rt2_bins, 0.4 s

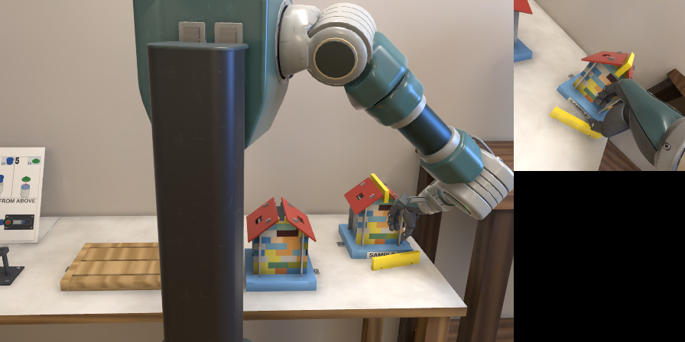R 565 -304 110, 17 12 -98, 81 55 20, 29, tips 15 25 124, 24 69 126, 7 69 126, -10 40 67, -22 39 59. Base. Camera -662 -259 673, 91 27 -32, 29 -96 1

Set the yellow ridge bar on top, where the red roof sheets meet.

0 128 128 95 128 128 128 177 128 128 128 128 128 128 128 128 128 128 128 128 128 128 128 128 128 128
